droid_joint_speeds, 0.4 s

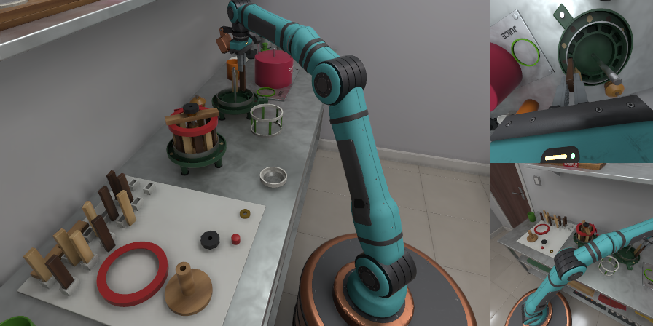R joints 74 28 58 0 93 -31, 302 -832 1001, 0 -1 -100, 68 73 -1, 10. Base. Camera 600 414 1499, -18 -76 -62, -97 25 -2

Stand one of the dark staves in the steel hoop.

[0.00, -0.01, 0.08, 0.00, -0.07, 0.00, 1.00, 0.000, 0.000, 0.000]
